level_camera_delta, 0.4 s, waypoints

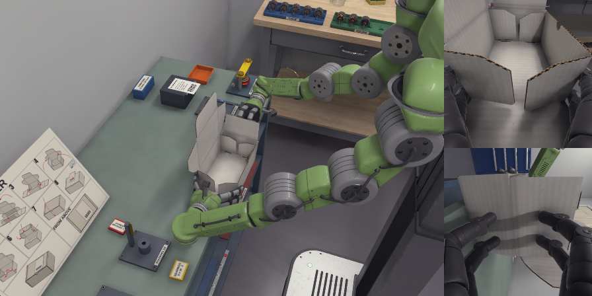R 95 980 1080, -37 10 -92, -3 -100 -9, 51, tips 18 -34 146, 18 33 146, -18 33 146, -18 -33 146. L 11 1040 872, 36 29 89, 93 0 -38, 126, tips 18 79 144, 18 -79 144, -18 -76 146, -18 78 145. Base. Camera 1921, 2 70 71, 100 -2 0

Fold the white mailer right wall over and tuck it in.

R500500500500500500514t500493501i500508501m500512501r500492501 L500500500500500500500t500498501i500503501m500500500r500499500 B500500500
